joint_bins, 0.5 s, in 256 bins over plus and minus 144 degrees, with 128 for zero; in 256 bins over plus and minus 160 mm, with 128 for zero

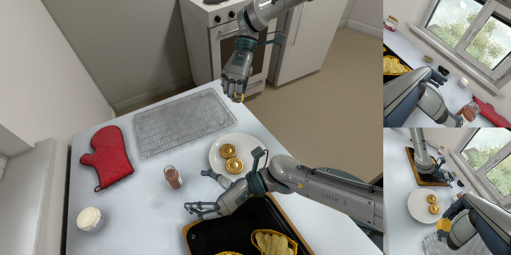R joints 100 8 77 61 -38 -62 -19, 597 129 932, 1 0 -100, 19 98 1, 29, tips 16 23 122, 21 65 123, 4 69 123, -12 61 120, -28 62 108. L joints 97 71 48 101 -29 73 2, 634 447 863, 96 -8 -28, -8 -100 0, 84, tips 15 2 122, 21 -97 121, 4 -98 123, -12 -98 120, -28 -97 101. Torso joints 746. Camera 502 616 1352, 35 -56 -75, -92 -37 -15

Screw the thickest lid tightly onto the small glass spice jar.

128 131 131 117 134 117 122 40 127 125 130 128 129 129 128 129 128 128 127 128 128 128 128 125 121 128 123 129 130 131 233 128 128 128 128 128 128 128 128 128 128 128 128 128 128 128 128
